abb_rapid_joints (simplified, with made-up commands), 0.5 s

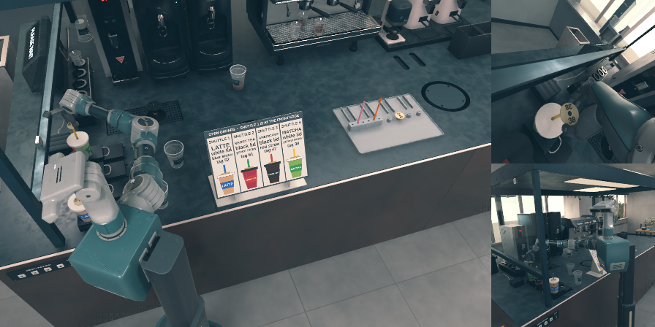R joints 66 61 -53 65 53 -66 33, 654 -521 242, 3 0 -100, 86 -51 2, 43, tips 15 17 124, 24 74 126, 7 74 126, -10 41 61, -21 41 55. Torso joints 853. Base. Camera -465 389 1438, 21 -61 -77, -94 -33 0
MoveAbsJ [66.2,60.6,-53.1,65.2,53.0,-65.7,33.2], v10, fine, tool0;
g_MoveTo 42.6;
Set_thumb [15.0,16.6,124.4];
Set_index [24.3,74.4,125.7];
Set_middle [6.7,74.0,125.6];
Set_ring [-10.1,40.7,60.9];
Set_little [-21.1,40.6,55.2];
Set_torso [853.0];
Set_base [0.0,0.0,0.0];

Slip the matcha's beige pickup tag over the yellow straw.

MoveAbsJ [65.2,59.7,-53.4,64.8,52.1,-64.5,34.1], v30, fine, tool0;
g_MoveTo 28.1;
Set_thumb [15.0,21.4,123.9];
Set_index [23.7,71.8,125.2];
Set_middle [6.6,71.6,125.3];
Set_ring [-10.3,40.3,61.5];
Set_little [-20.6,40.1,55.7];
Set_base [-0.1,-0.1,0.0];
